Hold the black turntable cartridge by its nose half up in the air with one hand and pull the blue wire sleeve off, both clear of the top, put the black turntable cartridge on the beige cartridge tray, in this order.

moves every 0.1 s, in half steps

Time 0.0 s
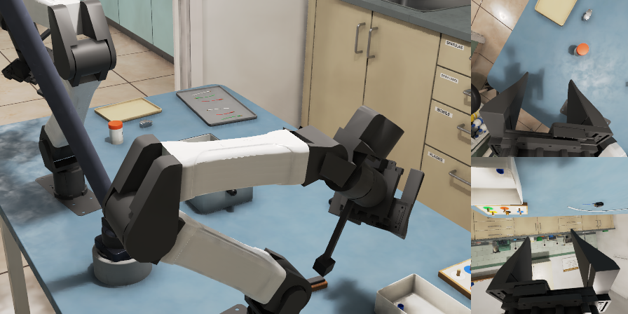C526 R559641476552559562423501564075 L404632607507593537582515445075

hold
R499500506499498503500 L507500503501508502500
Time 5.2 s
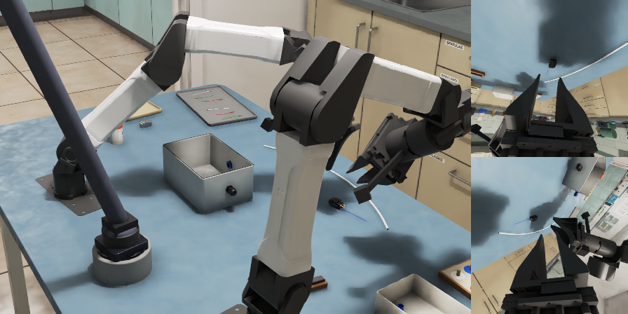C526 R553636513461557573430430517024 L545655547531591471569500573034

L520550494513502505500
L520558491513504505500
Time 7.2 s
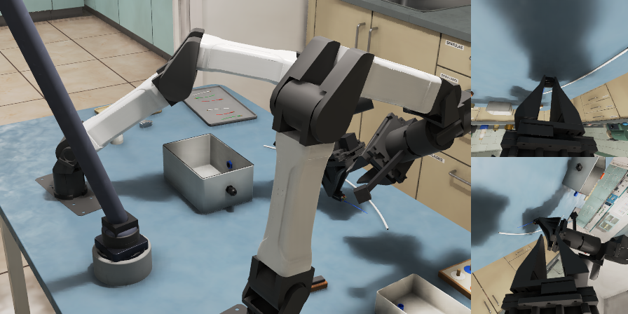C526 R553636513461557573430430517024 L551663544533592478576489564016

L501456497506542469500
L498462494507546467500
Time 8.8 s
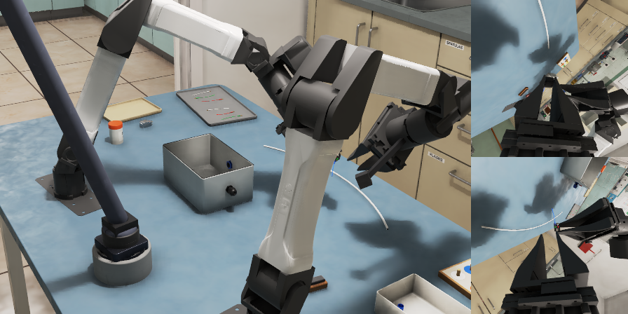C526 R555636524460556573431429516024 L551643543553565446570430484016

hold
hold
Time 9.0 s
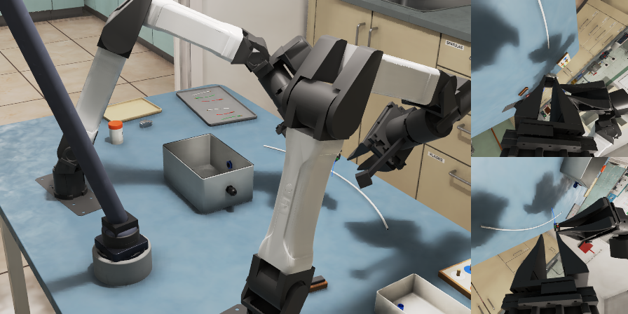C526 R555636524460556573431429516024 L551643543553565446570430484016

R491508511497502502497
R480512523494504506500
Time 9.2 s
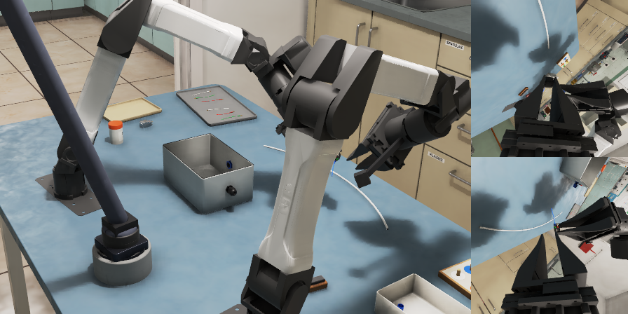C526 R554636525459556573432429517021 L551643543553565446570430484016

R472518531493506507500
R472522533494506506500
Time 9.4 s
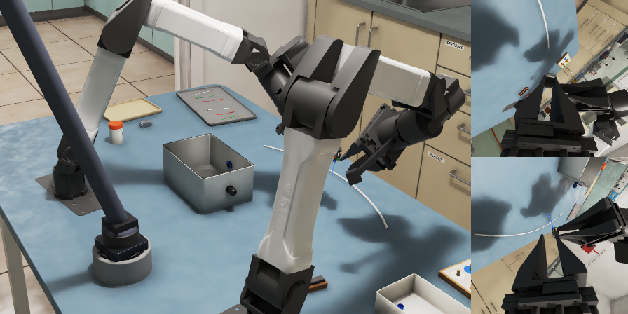C526 R551638528459556572434427519021 L551643543553565446570430484016

R477522530495504503500
R483518526
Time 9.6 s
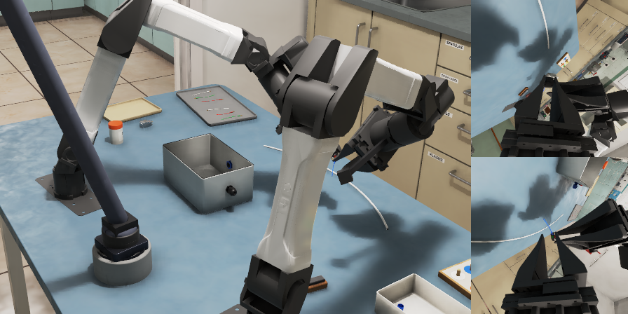C526 R548640531459556572435427521021 L551643543553565446570430484016

R490512517498502501500
hold
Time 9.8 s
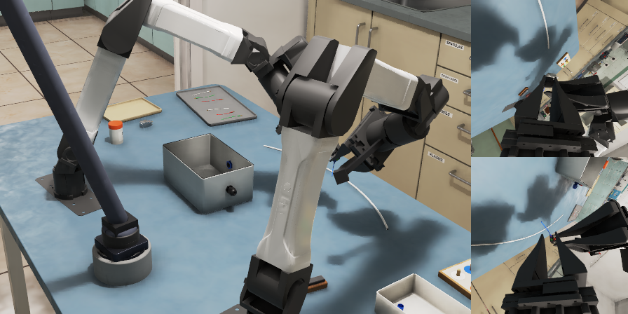C526 R547640532459556572436426521021 L551643543553565446570430484016

hold
hold
R501506504
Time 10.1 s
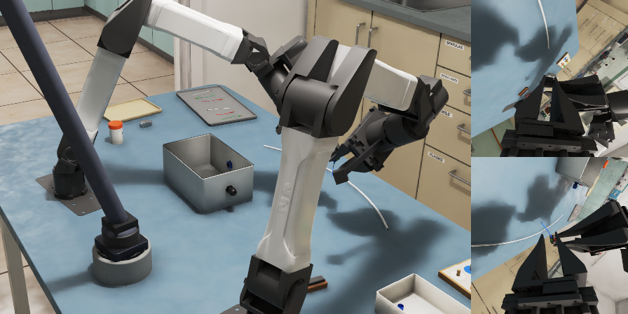C526 R547640532459556572436426521021 L551643543553565446570430484016

R496510508
R492512510498502501500
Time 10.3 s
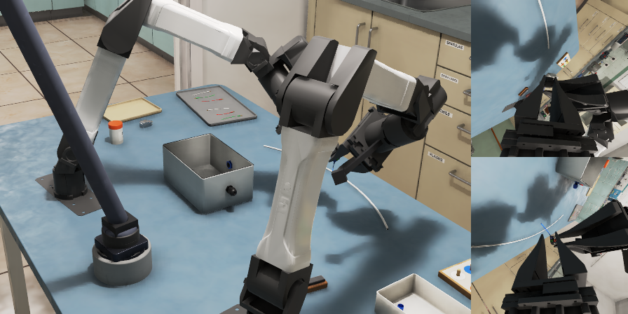C526 R547641533459556572436426521021 L551643543553565446570430484016

R492512510
hold
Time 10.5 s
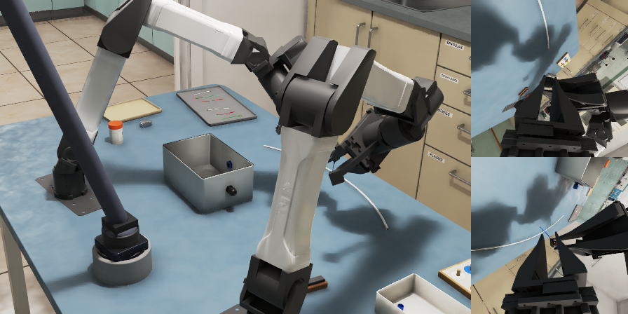C526 R546642534459556572436426522021 L551643543553565446570430484016

hold
hold
R500504500500502500479
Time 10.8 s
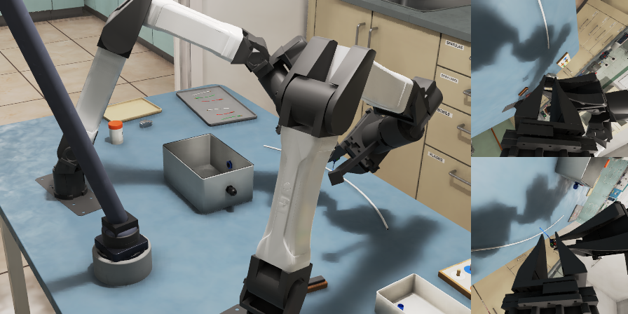C526 R546642534459556572436426522021 L551643543553565446570430484016

hold
hold
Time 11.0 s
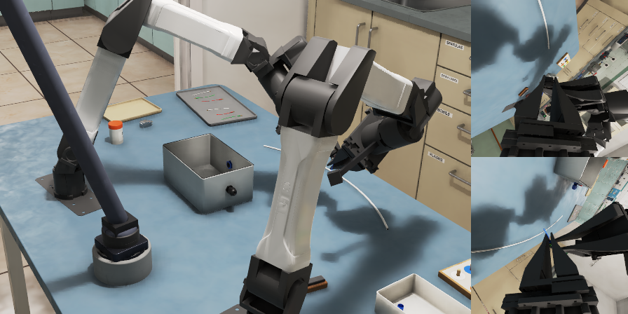C526 R545642534459555572437425521001 L551643543553566446570430484017

L503492498498502497504
hold
R502504499496502498500 L504492499501502497500
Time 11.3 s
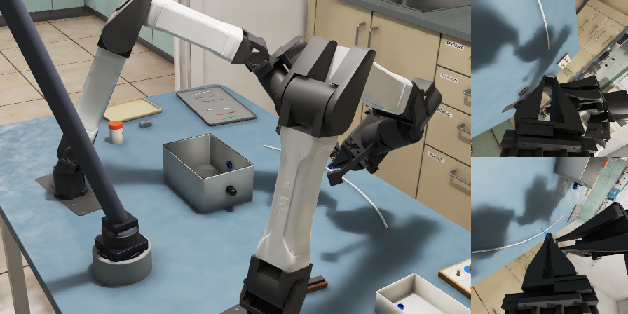C526 R545642534459555572437425521001 L551643543553565447570430484016

R501504497496502501500 L505492504502500496500
R500504493494502502500 L507490507502498496500
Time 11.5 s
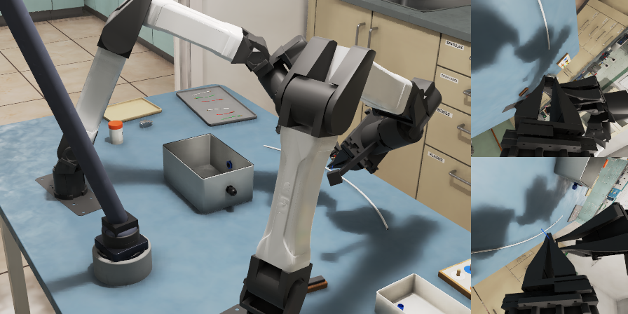C526 R545642534459556572437425522001 L551643544553566447570430484016

R496506491 L509490513504496495500
R492508488491502504500 L509490520506494494500
R490510485490502507500 L511490527507492493500
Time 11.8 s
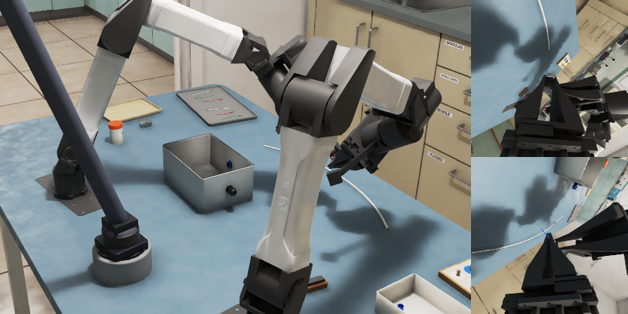C526 R545642534459556572437425521001 L551643544554566447570430484016

R489512481488502508500 L512492533507490493500
R487512480487500509500 L516492538510490493500
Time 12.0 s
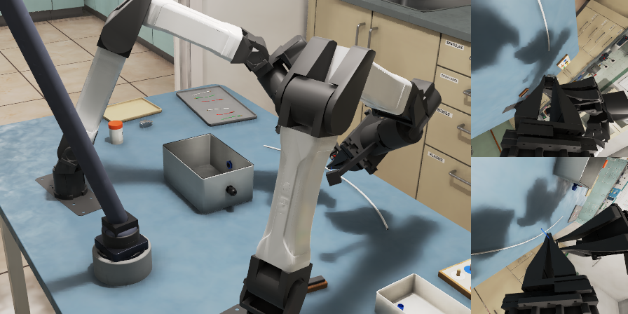C526 R545643533458556572438425523001 L551643546555567449570431485016

R488508482488500508500 L516490535509490492500
R493506486491502504500 L513490527507492493500
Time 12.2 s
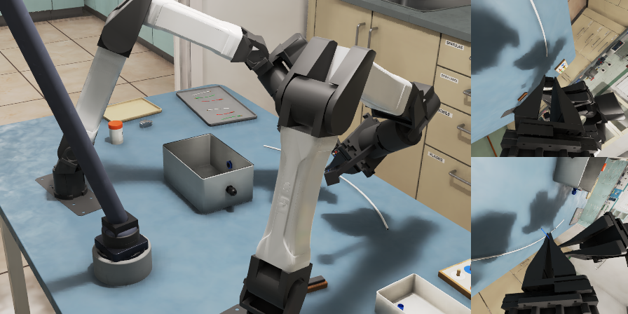C526 R543643532456557569441424526001 L552643549557567453570430485016

L510494518
L504496509503498498500
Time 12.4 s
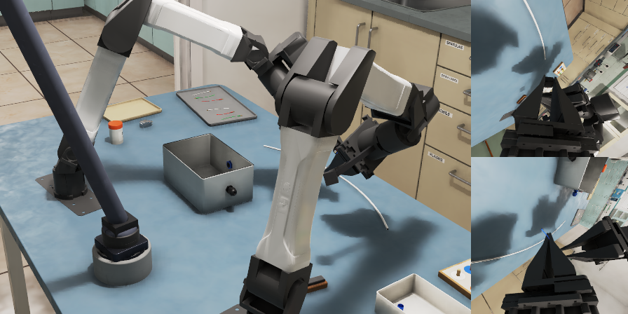C526 R543644531456558568441424527001 L553642551559567455569429485016

R499500496498500501500
hold
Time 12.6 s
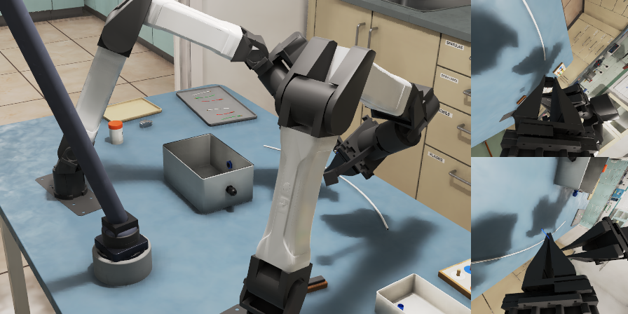C526 R543644531456558568441424527001 L553642551559567455569429485016

R499500498
hold
L500494507502498499500
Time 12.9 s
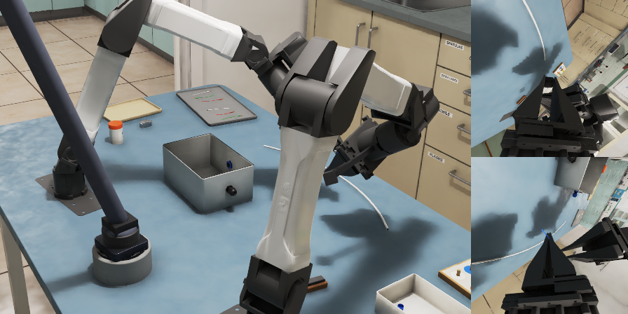C526 R543644530456559568442424528001 L553642551559567455569429485016

L490490524499488503500
L474484544497478507500
